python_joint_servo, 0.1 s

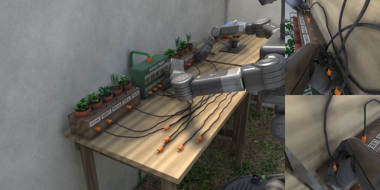R joints 96 57 -108 51 125 -49 -135, 641 -525 835, 67 -34 -66, -6 86 -50, 14, tips 16 26 107, 17 66 108, 7 44 73, -10 40 66, -22 39 59. L joints 79 15 -83 74 59 -40 -43, 642 -55 830, 67 5 -74, 2 100 9, 12, tips 17 -28 107, 17 -67 108, 6 -44 74, -10 -40 64, -21 -39 58. Torso joints 228. Base. Camera -139 1270 1524, 52 -73 -44, -83 -56 -6
right.servo_j([1.673, 0.994, -1.883, 0.899, 2.184, -0.858, -2.360])
right.gripper.move(0.014)
right.move_thumb(0.016, 0.026, 0.107)
right.move_index(0.017, 0.066, 0.108)
right.move_middle(0.007, 0.044, 0.073)
right.move_ring(-0.010, 0.040, 0.066)
right.move_little(-0.022, 0.039, 0.059)
left.servo_j([1.376, 0.257, -1.440, 1.293, 1.038, -0.698, -0.744])
left.gripper.move(0.012)
left.move_thumb(0.017, -0.028, 0.107)
left.move_index(0.017, -0.067, 0.108)
left.move_middle(0.006, -0.044, 0.074)
left.move_ring(-0.010, -0.040, 0.064)
left.move_little(-0.021, -0.039, 0.058)
torso.move(0.228)
base.move(0.000, 0.000, 0.000)

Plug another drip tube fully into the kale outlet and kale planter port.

right.servo_j([1.733, 1.056, -1.893, 0.999, 2.132, -0.867, -2.290])
right.gripper.move(0.012)
right.move_thumb(0.018, 0.028, 0.107)
right.move_middle(0.007, 0.044, 0.074)
right.move_ring(-0.010, 0.040, 0.065)
right.move_little(-0.021, 0.039, 0.059)
left.servo_j([1.400, 0.285, -1.427, 1.374, 1.022, -0.747, -0.693])
left.gripper.move(0.011)
left.move_thumb(0.017, -0.028, 0.106)
left.move_index(0.017, -0.065, 0.108)
left.move_middle(0.006, -0.044, 0.075)
left.move_ring(-0.010, -0.040, 0.065)
left.move_little(-0.021, -0.039, 0.060)
base.move(0.000, 0.000, -0.001)
